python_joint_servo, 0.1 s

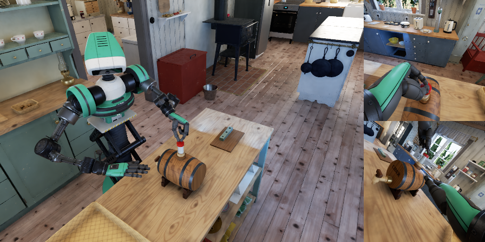R joints 20 58 -11 101 102 -46 -45, 545 -263 952, 33 35 -88, 61 63 48, 28, tips 55 104 74, 27 141 100, 5 153 102, -18 145 97, -40 123 85. L joints 72 9 -47 86 18 -88 97, 651 -26 1102, 38 -50 -78, -80 -60 0, 0, tips 16 -39 122, 17 -52 123, 6 -43 72, -10 -40 63, -21 -39 57. Torso joints 261. Base. Camera 1286 -674 1809, -58 60 -55, 74 67 -4
right.servo_j([0.351, 1.018, -0.197, 1.755, 1.774, -0.798, -0.789])
right.gripper.move(0.028)
right.move_thumb(0.055, 0.104, 0.074)
right.move_index(0.027, 0.141, 0.100)
right.move_middle(0.005, 0.153, 0.102)
right.move_ring(-0.018, 0.145, 0.097)
right.move_little(-0.040, 0.123, 0.085)
left.servo_j([1.255, 0.160, -0.821, 1.504, 0.320, -1.535, 1.692])
left.gripper.move(0.000)
left.move_thumb(0.016, -0.039, 0.122)
left.move_index(0.017, -0.052, 0.123)
left.move_middle(0.006, -0.043, 0.072)
left.move_ring(-0.010, -0.040, 0.063)
left.move_little(-0.021, -0.039, 0.057)
torso.move(0.261)
base.move(0.000, 0.000, 0.000)

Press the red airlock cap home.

right.servo_j([0.352, 1.018, -0.198, 1.754, 1.774, -0.798, -0.789])
right.move_thumb(0.056, 0.103, 0.074)
right.move_index(0.026, 0.143, 0.097)
left.servo_j([1.248, 0.158, -0.824, 1.498, 0.319, -1.532, 1.690])
left.gripper.move(0.004)
left.move_thumb(0.015, -0.033, 0.124)
left.move_index(0.016, -0.061, 0.125)
left.move_middle(0.006, -0.044, 0.074)
left.move_ring(-0.010, -0.040, 0.066)
left.move_little(-0.021, -0.039, 0.060)
